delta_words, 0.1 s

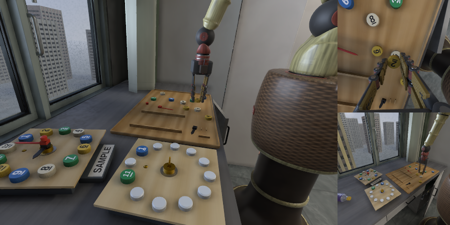R 159 254 810, 0 100 0, 100 0 8, 31. Base. Camera 334, 2 39 92, 100 -5 0

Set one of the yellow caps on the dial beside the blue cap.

R left 20 up 2 near 44 cw 10 close 3 B500500500
